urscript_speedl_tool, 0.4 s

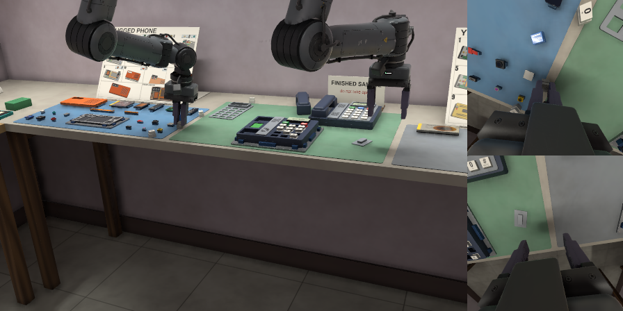R 374 393 1213, 0 100 1, 91 0 -42, 71. L -198 474 1491, -13 99 6, 96 14 -23, 13. Base. Camera 494, -2 38 93, 100 6 0

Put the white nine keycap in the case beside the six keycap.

speedl(in_tool([0.000, 0.000, 0.000, 0.00, 0.00, 0.00]), a=5) # right
rq_move(62) # right
speedl(in_tool([0.002, -0.001, -0.019, 0.00, 0.00, 0.00]), a=5) # left
rq_move(230) # left
set_base([0.000, 0.000, 0.000])
